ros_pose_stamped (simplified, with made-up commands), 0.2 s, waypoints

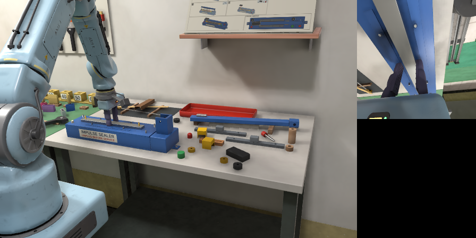R 540 146 66, 0 0 -100, -100 0 0, 29. Base. Camera -286 -529 454, 84 41 -35, 42 -90 -5
pose: {position: {x: 0.5397, y: 0.1459, z: 0.0661}, orientation: {x: -0.708, y: 0.706, z: -0.001, w: 0.001}}
gripper: {position: 0.0287}
base: {forward: 0.0000, left: 0.0000, turn_left: 0.000}

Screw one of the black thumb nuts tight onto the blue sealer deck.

pose: {position: {x: 0.5371, y: 0.1469, z: 0.0681}, orientation: {x: -0.708, y: 0.706, z: -0.001, w: 0.001}}
gripper: {position: 0.0366}
base: {forward: 0.0001, left: -0.0001, turn_left: 0.000}
